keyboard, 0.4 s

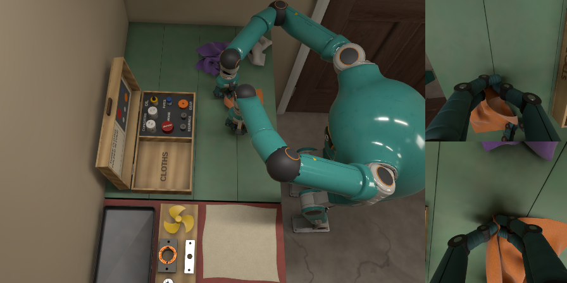R 105 1351 864, 0 100 0, 93 0 37, 0, tips 0 -6 142, 12 7 144, -12 7 144. L 144 1291 678, 0 100 0, -98 0 20, 0, tips 0 2 142, 12 0 143, -12 -7 145. Base. Camera 2126, 4 90 44, 100 -4 0

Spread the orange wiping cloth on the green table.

R> r26 s2 e2 L> a1 r12 s6 q2
